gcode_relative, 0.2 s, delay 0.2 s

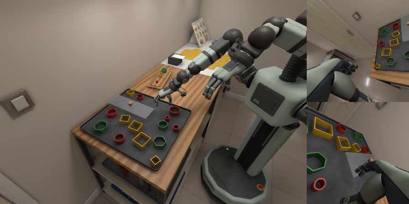R 590 -260 952, 1 -1 -100, 94 -35 1, 63, tips 13 1 105, 20 77 105, 5 77 105, -8 34 55. L 519 40 1224, 0 0 -100, -100 0 0, 81, tips 13 10 103, 18 -89 104, 3 -89 105, -11 -90 102. Base. Camera 894 395 1547, -27 -73 -63, -94 35 0

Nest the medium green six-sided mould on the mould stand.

T1 G91 G1 X13.4 Y30.2 Z-17.3 A0.1 B-0.3 C3.4 S62.7
T2 G91 G1 X0.0 Y0.5 Z0.0
